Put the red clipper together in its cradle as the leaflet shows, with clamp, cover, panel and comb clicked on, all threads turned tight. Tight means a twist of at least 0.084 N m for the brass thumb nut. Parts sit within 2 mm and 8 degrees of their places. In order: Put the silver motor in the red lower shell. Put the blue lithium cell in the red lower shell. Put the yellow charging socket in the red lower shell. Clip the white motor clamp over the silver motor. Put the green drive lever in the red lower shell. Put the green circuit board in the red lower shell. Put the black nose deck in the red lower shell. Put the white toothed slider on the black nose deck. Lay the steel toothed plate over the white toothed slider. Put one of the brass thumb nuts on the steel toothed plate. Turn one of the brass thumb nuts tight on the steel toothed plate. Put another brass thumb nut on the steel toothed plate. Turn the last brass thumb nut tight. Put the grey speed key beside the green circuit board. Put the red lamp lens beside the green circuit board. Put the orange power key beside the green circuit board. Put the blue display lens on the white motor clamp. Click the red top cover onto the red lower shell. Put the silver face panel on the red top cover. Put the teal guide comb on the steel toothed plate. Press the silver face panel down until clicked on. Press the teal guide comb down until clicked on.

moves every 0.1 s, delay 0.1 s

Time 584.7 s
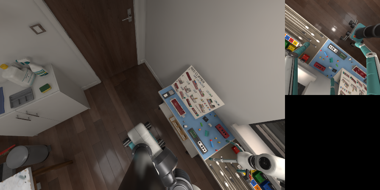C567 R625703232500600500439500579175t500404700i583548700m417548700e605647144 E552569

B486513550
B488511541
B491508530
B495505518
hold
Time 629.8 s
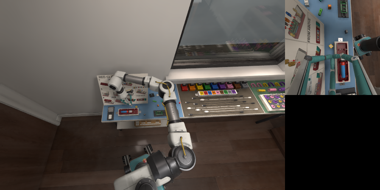C559 R472737366535593487451507413000t500493698i506503698m495503698e532657353 E478560

R505508499500502496500
R501501498t500497501i502502501m498502501
Rt500498501
Rm498501501
hold
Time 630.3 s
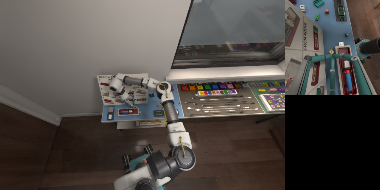C559 R475740366540590486449509414005t500491699i507504699m493504699e531658353 E478560

hold
R500502499
R500508499
R500513499
R499516499
R501512499
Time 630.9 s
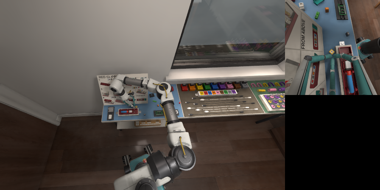C559 R475744366540590486449509414005t500491699i507505699m493504699e530660353 E478560

R503507499
R508502499
R513500498
R518499498
R522498497
